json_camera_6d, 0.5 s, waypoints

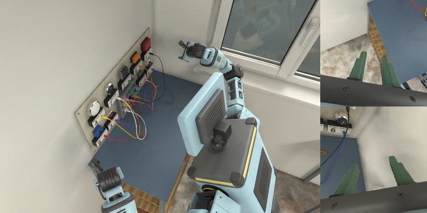R 142 -345 1443, -33 -19 93, 34 -94 -7, 60. L -226 315 985, -23 29 93, 86 -39 33, 28. Base. Camera 1279, 1 -63 -78
{"right": {"position": [0.142, -0.345, 1.443], "rotation": [-0.880, -0.296, -0.372, 0.343, -0.937, -0.067], "gripper": 0.060}, "left": {"position": [-0.226, 0.315, 0.985], "rotation": [-0.460, -0.873, 0.161, 0.858, -0.390, 0.333], "gripper": 0.028}, "base": [0.000, 0.000, 0.000]}

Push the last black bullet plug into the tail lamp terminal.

{"right": {"position": [0.143, -0.344, 1.442], "rotation": [-0.881, -0.296, -0.368, 0.342, -0.938, -0.065], "gripper": 0.060}, "left": {"position": [-0.227, 0.316, 0.985], "rotation": [-0.460, -0.873, 0.161, 0.858, -0.390, 0.333], "gripper": 0.028}, "base": [0.000, 0.000, 0.000]}
